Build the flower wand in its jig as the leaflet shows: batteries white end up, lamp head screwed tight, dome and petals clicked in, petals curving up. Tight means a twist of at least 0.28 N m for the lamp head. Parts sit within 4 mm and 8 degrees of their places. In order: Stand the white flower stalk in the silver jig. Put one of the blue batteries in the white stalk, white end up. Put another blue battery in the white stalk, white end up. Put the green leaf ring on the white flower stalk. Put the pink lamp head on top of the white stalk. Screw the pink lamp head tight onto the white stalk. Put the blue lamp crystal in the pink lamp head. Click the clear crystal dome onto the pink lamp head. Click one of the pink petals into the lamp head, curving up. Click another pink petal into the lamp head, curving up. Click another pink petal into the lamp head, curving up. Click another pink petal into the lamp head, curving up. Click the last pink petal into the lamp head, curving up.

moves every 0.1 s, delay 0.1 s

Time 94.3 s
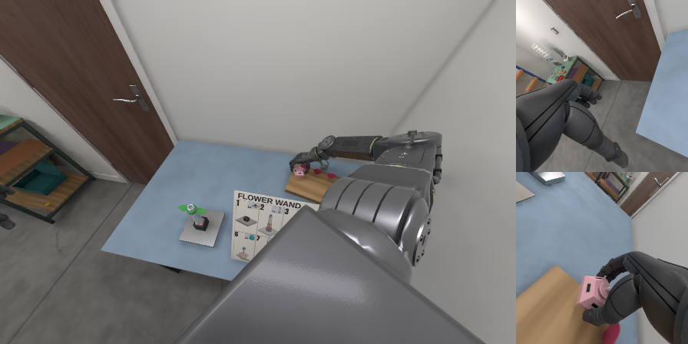C551 R545662379499600499408499540048t513507604i520568606m505568605r492534548l482533544e588572318 L371580290500600500569500428081t513510603i518411604m503410605r489410602l476412586e382531197 E456551

R429485492500521516500
R428483489499518519500r500501499l500501499
R429480486497515520500
R430478483495511520500
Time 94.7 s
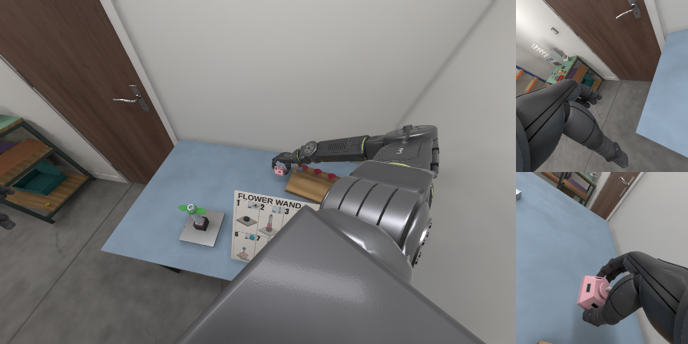C551 R518656376478598500424483563048t513507604i520568606m505568605r491535548l482535543e586571321 L371580290500600500569500428081t513510603i518411604m503410605r489410602l476412586e382531197 E456551

R432476481493507519500
R433474480491503518500
R434473478490498516500
R435472475489494515500
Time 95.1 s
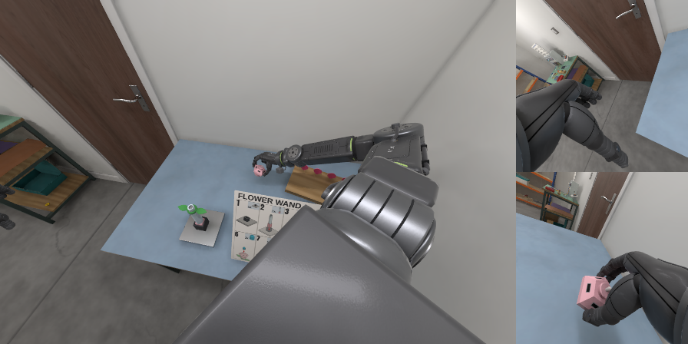C551 R498649371461592495432475569048t513507604i520568606m505568605r491535547l482535543e583572324 L371580290500600500569500428081t513510603i518411604m503410605r489410602l476412586e382531197 E456551

R437471472489490513500
R438471469490486511500e475506516
R440470466492481508500e471505518
R441470462495476506500e468506518
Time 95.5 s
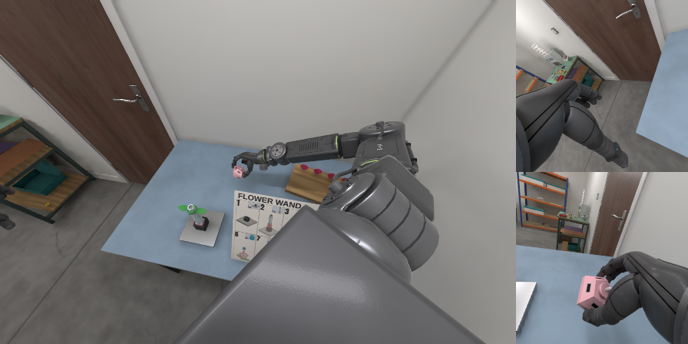C551 R474639360449583476427473562048t513507604i520568606m505568605r491535547l482535543e574574330 L371580290500600500569500428081t513510603i518411604m503410605r489410602l476412586e382531197 E456551

R445472458498471503500
R448474453503468500500
R452476451508465498500
R456478449513463497500
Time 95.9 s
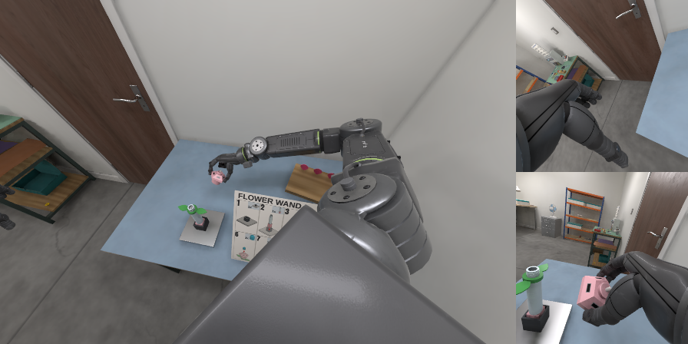C551 R458631347457582462412471539048t513507604i520568606m505568605r491535547l482535543e566576334 L371580290500600500569500428081t513510603i518411604m503410605r489410602l476412586e382531197 E456551

R461481450516462496500
R466484452519462495500e451499514
R471487457521465495500e452494513
R477490463522468495500
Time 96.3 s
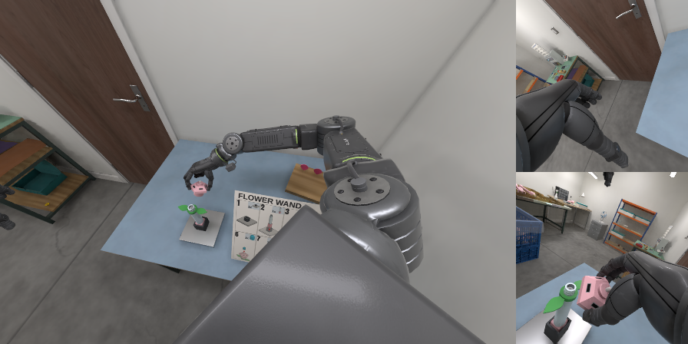C551 R446626331478590463404473492048t513507604i520568606m505568605r491535547l482535543e551577339 L371580290500600500569500428081t513510603i518411604m503410605r489410602l476412586e382531197 E456551

R483493470521472495500
R488496477520475494500
R491498482519479494500
R493499486517481495500
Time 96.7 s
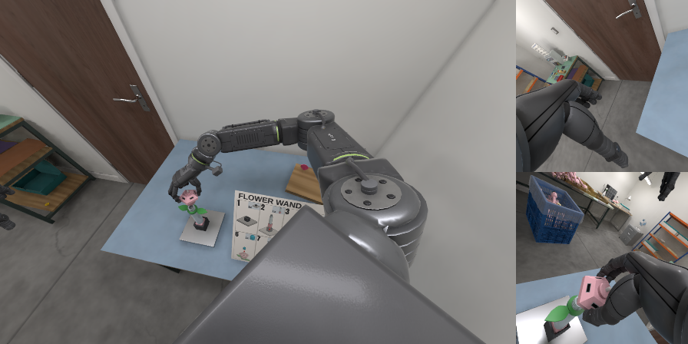C551 R440624322493598482411486456048t513507604i520568606m505568605r491535547l482535543e538574343 L372580290500600500569500428081t513510603i518411604m503410605r489410602l476412586e382531197 E456551

R496503490514484496500
R498507493511488497500
R499511496507493498500
R500512497504496499500
